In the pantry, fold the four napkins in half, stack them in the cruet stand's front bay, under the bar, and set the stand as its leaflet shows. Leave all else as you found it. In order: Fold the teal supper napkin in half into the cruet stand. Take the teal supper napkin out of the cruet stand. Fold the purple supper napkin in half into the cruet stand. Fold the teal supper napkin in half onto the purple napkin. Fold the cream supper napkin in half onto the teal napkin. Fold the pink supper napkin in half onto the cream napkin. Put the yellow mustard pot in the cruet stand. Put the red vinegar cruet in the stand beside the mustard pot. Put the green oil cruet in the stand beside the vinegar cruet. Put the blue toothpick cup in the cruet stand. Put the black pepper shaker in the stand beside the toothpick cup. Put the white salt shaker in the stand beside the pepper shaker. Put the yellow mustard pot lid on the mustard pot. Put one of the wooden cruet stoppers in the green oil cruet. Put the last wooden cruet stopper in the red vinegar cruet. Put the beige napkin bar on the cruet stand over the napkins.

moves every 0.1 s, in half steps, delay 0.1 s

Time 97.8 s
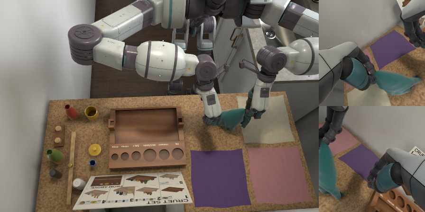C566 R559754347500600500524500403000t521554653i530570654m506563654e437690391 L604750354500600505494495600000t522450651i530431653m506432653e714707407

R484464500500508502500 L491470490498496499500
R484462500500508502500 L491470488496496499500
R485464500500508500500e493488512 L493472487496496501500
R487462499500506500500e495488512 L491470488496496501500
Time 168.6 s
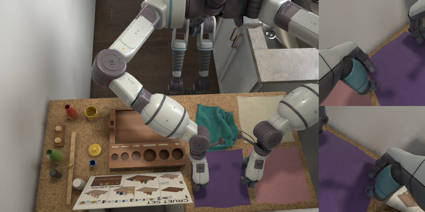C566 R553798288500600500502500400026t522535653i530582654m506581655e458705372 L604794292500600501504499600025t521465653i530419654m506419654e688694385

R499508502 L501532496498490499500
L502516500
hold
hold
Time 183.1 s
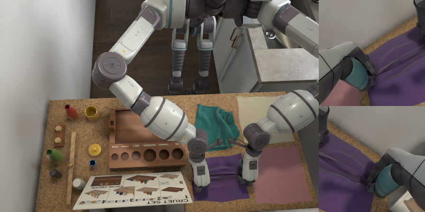C566 R555801287500600498511498401003t522547652i530565654m506574653e458708372 L604802293500600500489500599001t523450650i530429653m506427653e687700382

Rt501506498i500493498m500498500 Lm500503500
Rt501506498
Rt501507498 L500506502
Ri499493498 Li499504500
Rm500499500
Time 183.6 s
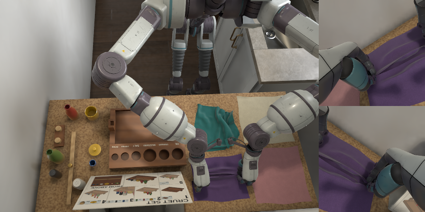C566 R555801287500600498511498401002t522546652i530565654m506572653e458708372 L604802293500600500489500599000t523448650i530430652m506429653e687700382

Ri499492498
Rt501509498i500492497m500499500 Lt500498500m500502500
Rm500499500 Li500503499
Ri500492497m500499500 Lt500498500
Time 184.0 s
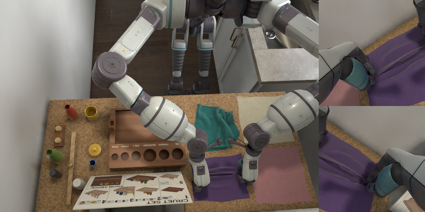C566 R555801287500600498511498401001t522547652i530565655m506571653e458708372 L604802293500600500489500599000t523448650i529431653m506431654e687700382

R500506500t501509497m500499500 L502506500t500497500m500502500
R500504500i499491497m500499500 L502504500i500504499
R500502500t501510497 L502502500m500502499
R500500500i499491497 L500500502t500496499i500504499
Rm500499500 Lm500502499
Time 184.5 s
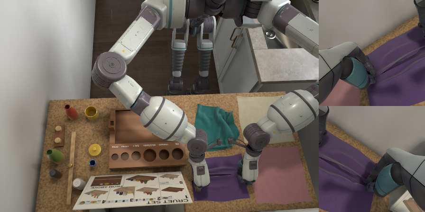C566 R555801287500600498511498401001t522546652i530564655m506570653e458707372 L604802293500600500489500599000t523447651i529433653m506433653e687700382

L500500500
Ri500490497 Li500504499
R500500500t501511497
R500498500m500499499 L500498500
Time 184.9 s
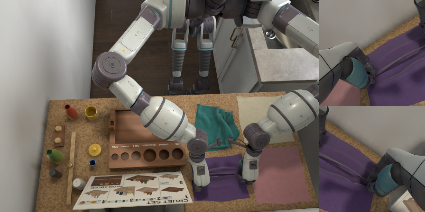C566 R555801287500600498511498401000t521547652i530564655m506570653e458707372 L604802294500600500489500599000t522447651i530432654m506434652e687700382

R500494500t501511497i499490496m500498499 L500494500
R500490500 L500490500t501495498
R500488500m500499500 L500488500
R500488502 L500486500
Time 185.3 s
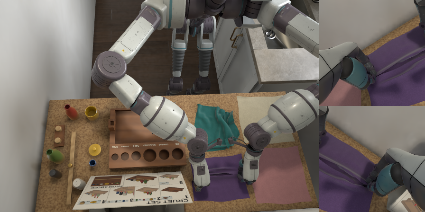C566 R555799287500600498511498401000t519548652i530563655m506568652e457706372 L604800294500600500488500599000t522447651i530433654m506434652e687700383

R500486500 L500484500
R500484500 L500484500
R500484500 L498486500t499506502i500499501m500498502
L498492500t499503502i500502501m500501502
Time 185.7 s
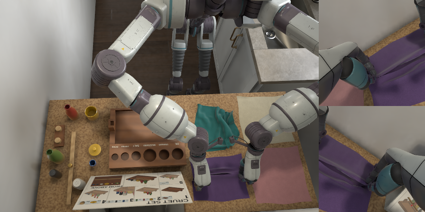C566 R555796287500600498511498401000t519548652i530563655m506568653e457704373 L604797294500600500488500599000t522448651i530432654m506434653e688698384

Li500503501m500502502
Lt500498501i500504500m500503500
R500500500 Lt501498500i500503499
L500500500t501493498i500506498m500503499
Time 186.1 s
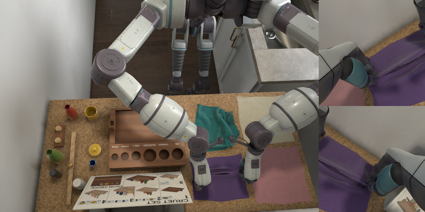C566 R555796287500600498511498401000t519548652i530563655m506568653e457704373 L604797294500600500488500599000t521450653i530434655m506436654e688698384

hold
Lt501497499i500503499m500501500
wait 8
Lt500498499
hold
hold
hold
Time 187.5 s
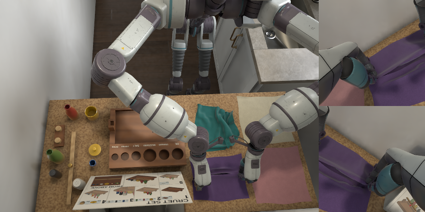C566 R555796287500600498511498401000t519548652i530563655m506568653e457704373 L604797294500600500488500599000t521450653i530435655m506437654e688698384

hold
hold
hold
hold
hold
hold
Lt501497499
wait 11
Rt503509497 Lt500498500i500502500m500499500
R500502500t503501499i499501499m500506501 Lt500505501i500494501m500492501
R500506500t502488501i500516501m500515502 L500502498t500517501i500485502m500486500
R500508498t502479501i499523501m500517501 L501504496t501521501i500477500m500474501
R500508498502500500500t501480501i500519501m500515501 L501504496498500500500t500519500i500481499m500481500
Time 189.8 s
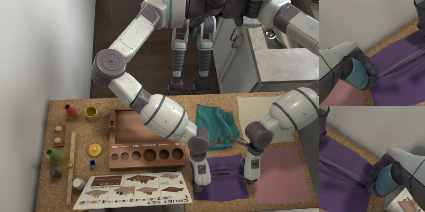C566 R555796287500600498511498401020t521538653i530576655m506581654e457704373 L604797293500600500488500599021t521464654i530421656m506422655e687698383

R500506500i500514499 L501504496m500487500
R500506500 Li500495499
Ri500504499
Ri500501500 L498500500
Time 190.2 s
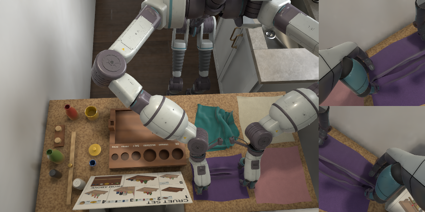C566 R554798287500600499511499401042t521527653i530589654m506589655e458705373 L604798293500600500488500599044t521474653i530410654m505410655e688699383

hold
hold
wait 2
R500506500 L500506500
R500514500 L500516500
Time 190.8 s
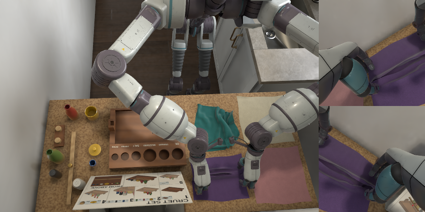C566 R555798287500600499511499401042t521526653i530589655m506589655e458705372 L604798293500600500488500599044t521474653i530410654m505409655e687699383

R500520500 L500522500
R500520500 L501524498
R500518500 L502520500
R500512500 L500514500
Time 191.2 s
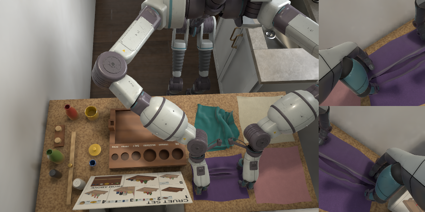C566 R555801287500600499511499401042t521526653i530589655m506589654e458707372 L604802293500600500489500599044t521474653i530410654m505409655e687702382

R500512500m500501500 L500512500
Lt501501500
L501510498
R500510500 Lm501501500
Lt502502500
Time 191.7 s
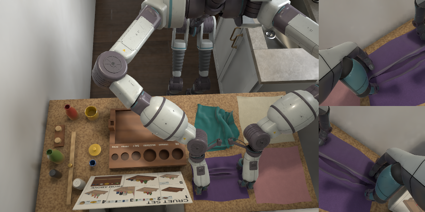C566 R555801287500600499511499401042t521527653i530589655m506589654e458707372 L604802293500600500489500599044t521474653i530410654m506410654e687702382

Rt501500501
hold
L500508500
hold
R500510498t501503500i500496500m500497500 Lt501498501i500503500m500504500
Rt500505500i500495500m500495500 Lt500497500i500504500m500505500
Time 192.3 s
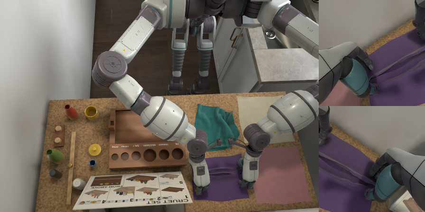C566 R555801287500600500511500401041t521528654i530589655m506589654e458707372 L604802293500600500489500599043t521474653i530410654m506410655e687702382

R500508498t500506500i500495500 Lt500496500i500504500
Ri500494500m500495500 Lt501496500i500504500m500505500
Rt501507499i500494500m500495500 L501510498t501496500i500504500m500505500
R499510496t501502499i500494500m500495500 Lt501496500i500504500m500505500
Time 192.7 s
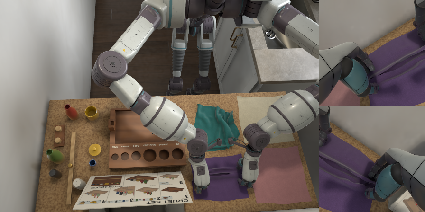C566 R555801287500600500511500401033t521529654i530582655m506582654e458707372 L604802293500600500489500599036t521472653i530416654m506416655e687702382

Ri500494500m500495500 Lt501495500i500504500m500505500
Ri500494500m500495500 Lt501495500i500504500m499505500
Ri500494500m500495500 L501508498t501494500i500504500m500505500
Ri500493499m500495500 Lt501493500i500504500m500506500
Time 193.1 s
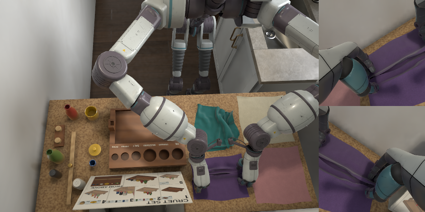C566 R555801286501600499511499401025t521531653i530577655m506576654e458707372 L604802293500600500489500599030t520471654i530421654m506422655e687702382

Ri500492499m500495500 Lt501492500i500504501m500506500
Ri500491499m500495500 Lt501497499i500504500m500506499
Ri500492499m500495500 Li500505500m500506500
R500512502i500491499m500495500 Li500507500m500505500
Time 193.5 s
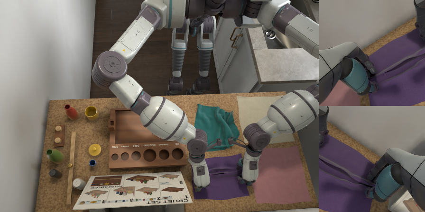C566 R555801286501600498511498401020t521531653i530573656m506570655e458707372 L604802293500600500489500599023t520471654i530425655m506429654e687702382

Ri500490499m500495500 Li500506500m500505500
Ri500490499m500495500 Li500507500m500505500
R501512504i500495498m500494500 Li500501499m500505500
R501510504t500502501i499495498m500497500 Lm500505500
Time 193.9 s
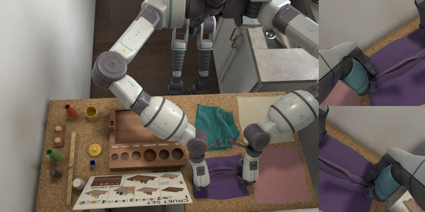C566 R555801286501600498511498401014t522531653i530565656m506565655e458707372 L604802292500600499488501599015t521468653i530430656m506436655e687702382

Rt500508499i499493497m500497498 Lt500495500i500507498m500501499
Rt501514497i500492497m501495497 Lt501490499i499511498m500501499
Rt501517496i500492497m501494497 Lt501485497i499512497m500503498
L501508498t501485496i499510496m500504498
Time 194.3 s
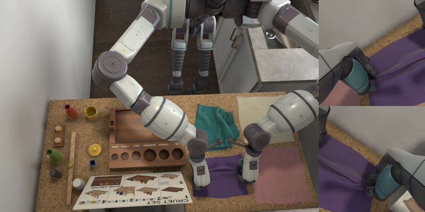C566 R555801287500600499511499401001t521536652i530554652m506561653e458707372 L604802293500600500489500599003t522462652i529439653m506438654e687702383

Lt501488497i500507498m500504499
R499508496t501514497m500498500 L501508496
R499510496m500497500 Lt501490498m500502499
L501510498t501489498i500507498m500503499
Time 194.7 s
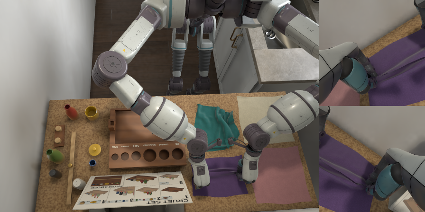C566 R555801287500600499511499401000t521538653i530556653m506559653e458707372 L604802293500600500489500599000t522459652i530440653m506441653e687702382

Rt501514497m500497499
Lt501488497i499508497
Rm500497499 Li499509496
Rt501514496
hold
Lt501487497
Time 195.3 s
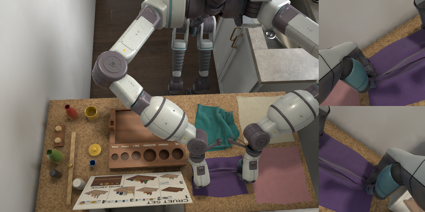C566 R555801287500600499511499401000t521539653i530557653m506558653e458707372 L604802293500600500489500599000t521459652i530440654m506442653e687702382

hold
L503508495
L503510495
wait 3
R500506498e494512501 L501506496
R500502498e494512501 L501502496
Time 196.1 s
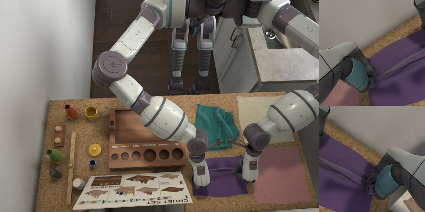C566 R555801287500600499511499401000t521539653i530557653m506558653e458707372 L604802293500600500489500599000t522458653i531440654m506442653e687702382

R497494497t501514496 L501492496
R498484499 L501484498
R500474500 L502472500
R500466502 L500464502
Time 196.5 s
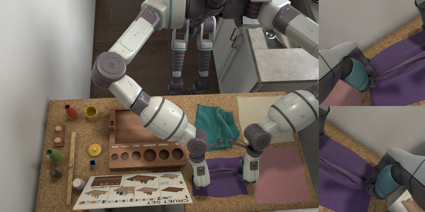C566 R555798286500600499511499401000t521539653i530557653m506557653e457706373 L604799292500600500488500599000t522457653i531440654m506442653e688701383

R498462500 L500462502e502478508
R498464500 L500464502e502474508
R498464500 L500464500
R500464502 L500464500
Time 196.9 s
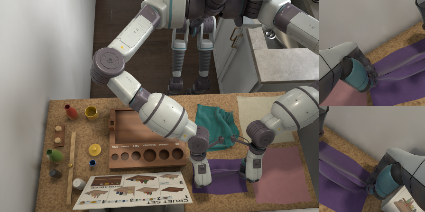C566 R554790287500600499511499401000t521539653i530557653m506557653e456702374 L604791293500600499488501599000t522457653i531440654m506442653e689696385

R501466506 L499466504
R500464506 L499462504
R498464507 L500464506
R498466509e493488506 L500466506502502500500e502480508
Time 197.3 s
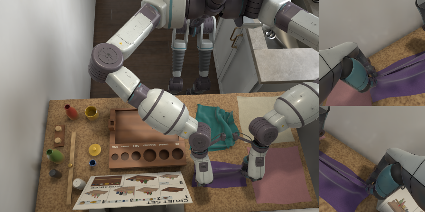C566 R554783288500600499511499401000t521539653i530557653m506557653e455698375 L604783294500600499488501599000t522457653i531440654m506442653e690693386

R500466508 L498464507e505476511
R499468511 L498464507e502476510
R499468511502502501500 L499468511
R499464511 L498462509500502500500
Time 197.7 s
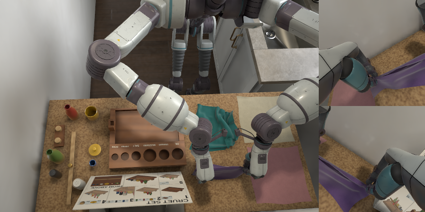C566 R554776290500600500511500401000t521540653i530557653m506557653e454695377 L603776295500600500489500599000t522457653i531440654m506442653e690689388

R500466515 L499466511
R500468515500502500500 L499466511
R499472511 L499470511
R498478509 L498478509500502500500
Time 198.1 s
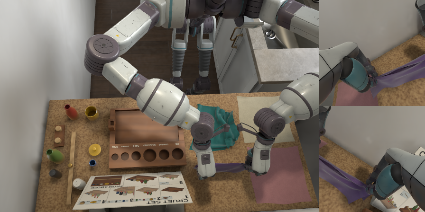C566 R554769293500600499509499400000t521540653i530557653m506557653e453691379 L603769297500600500490500600000t522457653i531440654m506442653e692686391

R500486506502500500500 L500486506e500484506
R501492504 L500490502e497488503
R500496502 L500494500
hold
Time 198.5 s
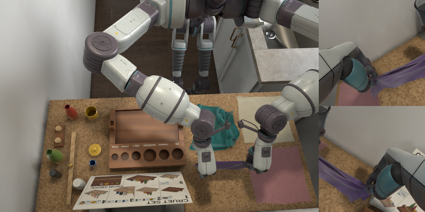C566 R553767294500600500509500400000t521540653i530557653m506557653e452690380 L603767298500600500491500600000t522457653i531440654m506442653e692684392

R500498500
hold
hold
hold
